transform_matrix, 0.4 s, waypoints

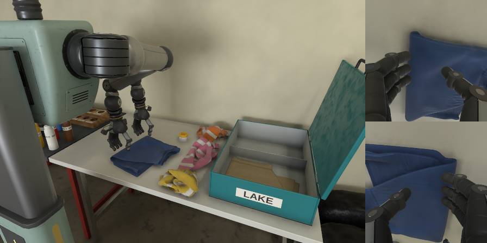R 367 17 81, -1 -9 -100, 7 99 -9, 49, tips 0 -34 145, 23 33 147, 0 32 147, -23 33 147. L 561 11 73, -1 -10 -99, -8 -99 10, 49, tips 0 34 145, 23 -33 146, 0 -33 146, -23 -32 146. Base. Camera -393 -661 648, 83 38 -41, 41 -91 -1
right matrix: -0.998 0.066 -0.011 0.367 0.066 0.994 -0.092 0.017 0.005 -0.093 -0.996 0.081; gripper: 0.049; thumb: 0.000 -0.034 0.145; index: 0.023 0.033 0.147; middle: 0.000 0.032 0.147; ring: -0.023 0.033 0.147
left matrix: 0.996 -0.083 -0.011 0.561 -0.084 -0.991 -0.103 0.011 -0.002 0.103 -0.995 0.073; gripper: 0.049; thumb: 0.000 0.034 0.145; index: 0.023 -0.033 0.146; middle: 0.000 -0.033 0.146; ring: -0.023 -0.032 0.146
base: 0.000 0.000 0.000

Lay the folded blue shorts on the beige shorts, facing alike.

right matrix: -0.989 0.145 -0.009 0.372 0.145 0.984 -0.100 0.052 -0.006 -0.100 -0.995 0.059; gripper: 0.050; thumb: 0.000 -0.035 0.145; middle: 0.000 0.033 0.147
left matrix: 0.987 -0.163 -0.010 0.563 -0.163 -0.981 -0.106 0.017 0.007 0.106 -0.994 0.057; gripper: 0.050; thumb: 0.000 0.036 0.145; index: 0.023 -0.032 0.147; middle: 0.000 -0.033 0.147; ring: -0.023 -0.033 0.146
